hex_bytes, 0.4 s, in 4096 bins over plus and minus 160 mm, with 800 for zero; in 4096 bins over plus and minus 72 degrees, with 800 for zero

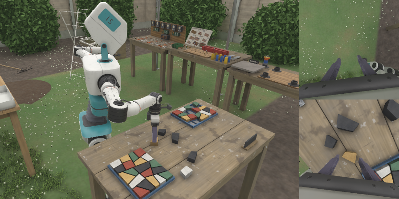R 39 819 1081, 0 100 0, 1 0 -100, 80. L -349 803 2012, 0 100 0, 75 0 -66, 68. Base. Camera 873, 1 47 88, 100 -1 0

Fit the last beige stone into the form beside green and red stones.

7F480884B80080080060A80080080080080080078B800800800
